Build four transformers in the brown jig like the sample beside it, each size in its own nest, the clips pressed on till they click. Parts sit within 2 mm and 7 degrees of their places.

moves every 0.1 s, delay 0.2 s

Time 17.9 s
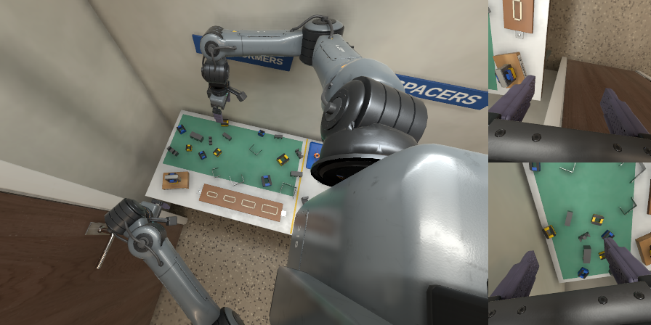C570 R480684371500600500475500403094e550600366 L429686261500600500475500403094e489644195 E425571

hold
B501504496
B504513484
B507526469
B511537455
B515546444
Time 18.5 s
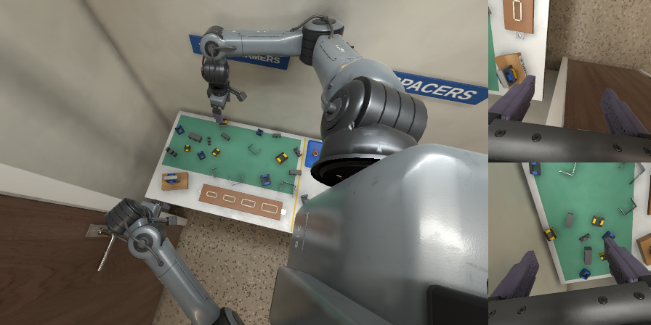C570 R481684371500600500473500404094e550600366 L429686261500600500474500404094e489644195 E425570

B517552436
B518556432
B518555432
B517552436
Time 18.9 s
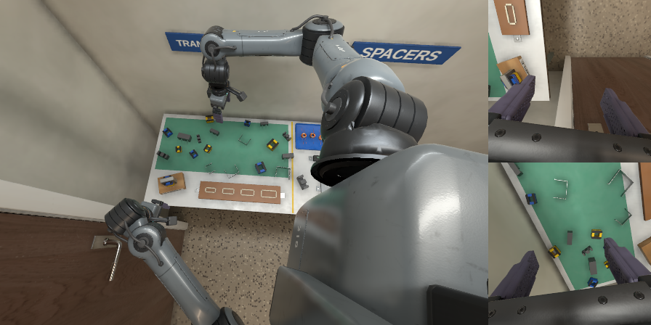C571 R480684370500600500472500404094e548601366 L426686261500600500472500404094e487644195 E425570

B515546443
B512537454
B508525468
B504513483
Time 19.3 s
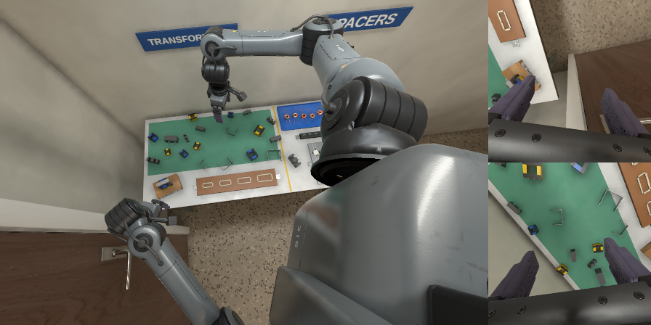C571 R480685370500600500476500403094e550600366 L430686260500600500476500403094e491644195 E425571

B502503493
B503499493
B506498484
B509498473
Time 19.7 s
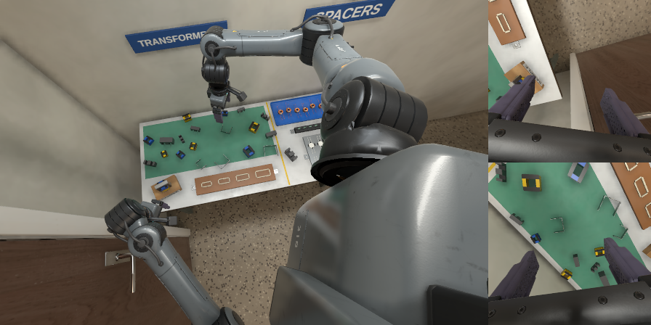C570 R483682372500600500473500404094e553598366 L431684263500600500473500404094e491642196 E425571

B512498464
B515498456
B518497449
B520497442
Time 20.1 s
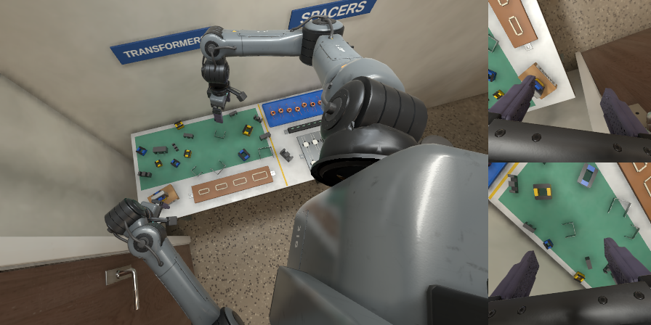C570 R480686373500600500473500404094e549602367 L428687264500600500473500404094e488645196 E425571

B522496436
B524495431
B525495427
B526495424
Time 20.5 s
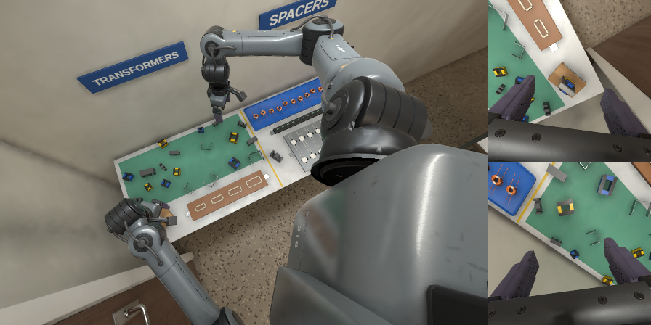C570 R477683374500600500472500404094e545599367 L423684265500600500472500404094e484642196 E425571

B527494422
B528494422
B527494422
B526495423
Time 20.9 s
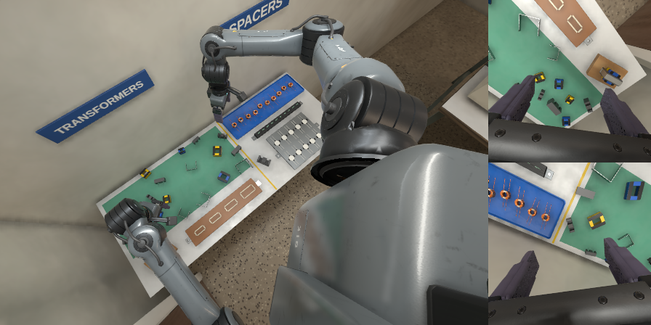C570 R479684376500600500473500404094e547601369 L426686267500600500473500404094e488644198 E425571

B526495424
B525495428
B523495433
B521496438
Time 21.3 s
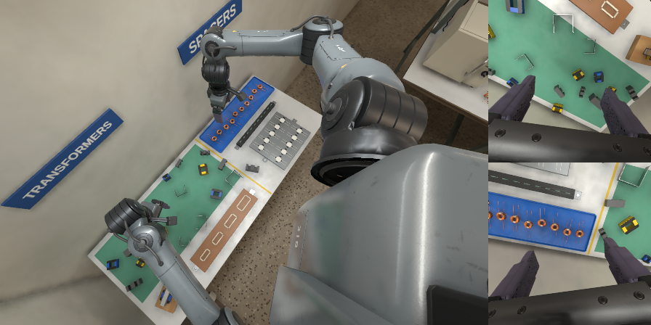C571 R482684373500600500471500404094e550600366 L428685265500600500471500404094e488643195 E425571

B520496444
B517497451
B514497459
B511498467
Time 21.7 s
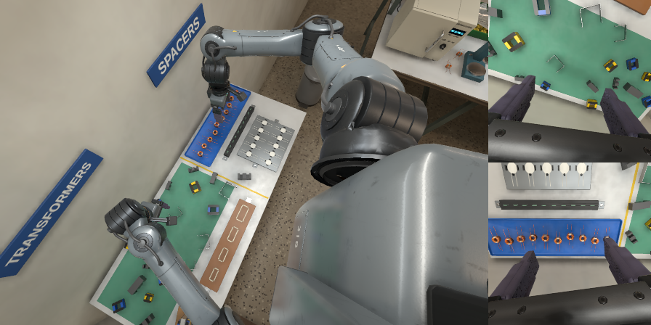C570 R481688376500600500475500403094e551604371 L430689266500600500475500403094e490647200 E425571

B509499475
B506499484
hold
hold
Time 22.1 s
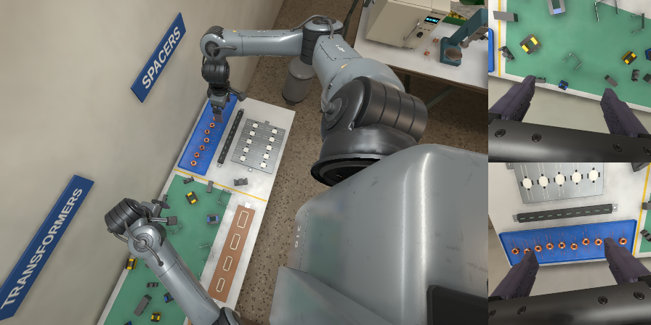C570 R478683373500600500474500403094e548600367 L427685263500600500474500403094e487643196 E425570

hold
hold
hold
hold
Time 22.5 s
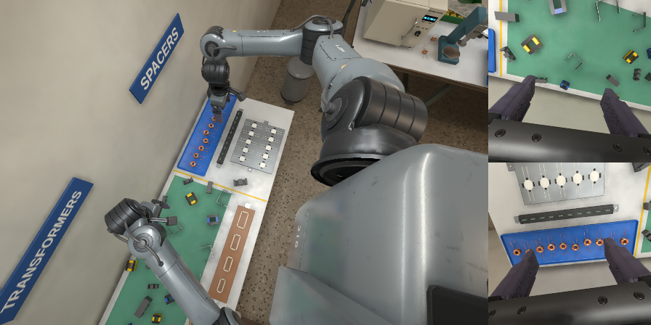C570 R477684372500600500475500403094e547600367 L427685262500600500475500403094e487643196 E425571

hold
R500504500e500504500 L500504500e500504500
R500512500e500512500 L500512500e500512500
R500521499e500519500 L500520500e500519500
R500525500e500523499 L500524500e500521500
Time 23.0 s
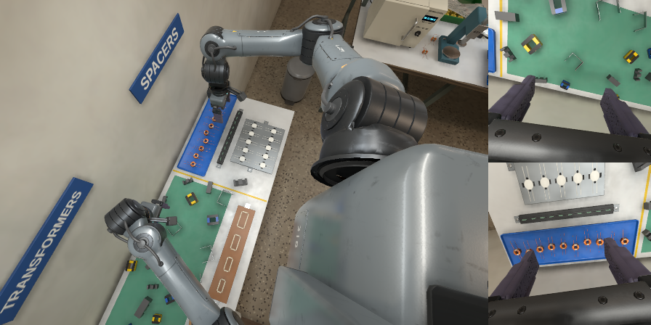C570 R477683372500600500475500403094e547600367 L427685262500600500475500403094e487643196 E425570

R500524501e500523499 L500525500e501521500
R500521500e500521500 L500522500e501521500
R500515500e501518501 L500515500e499520500
R500507500e501510501 L500507500e499513500
